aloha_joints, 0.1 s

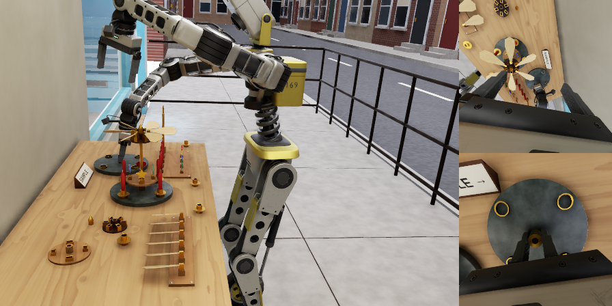R joints 79 20 -108 72 -105 60 60, 542 -103 37, 21 0 -98, 0 -100 0, 24. L joints 112 36 -87 74 -76 96 93, 537 183 417, 18 -17 -97, 76 -59 25, 110. Torso joints 466. Base. Camera 489 1484 610, -22 -92 -33, -97 22 5
[1.958, 0.631, -1.516, 1.299, -1.325, 1.668, 1.627, 1.00, 1.379, 0.349, -1.886, 1.262, -1.834, 1.041, 1.045, 0.22, 0.466, 0.000, 0.000, 0.000]

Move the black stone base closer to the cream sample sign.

[1.959, 0.634, -1.515, 1.304, -1.325, 1.668, 1.629, 1.00, 1.385, 0.353, -1.886, 1.275, -1.837, 1.048, 1.054, 0.12, 0.467, 0.000, 0.000, 0.000]
